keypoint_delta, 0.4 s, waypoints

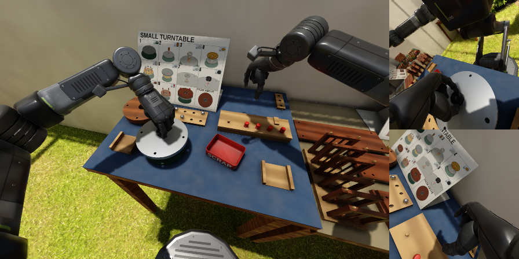R 208 314 466, 0 100 0, -20 0 98, 48, tips 15 4 125, 15 89 125, 7 44 74, -10 40 66, -22 39 59. L -119 374 314, 0 100 0, -75 0 66, 11, tips 9 -29 123, 24 -65 125, 6 -44 71, -10 -40 63, -21 -39 57. Base. Head 6 40. Camera 464, -1 76 65, 100 2 0

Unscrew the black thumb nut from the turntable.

R500500500t500501500i500500500m500500500r500500500l500500500 L499499500502501484498501517t512469488i497530486m500500496r500500496l500499497 B500500500
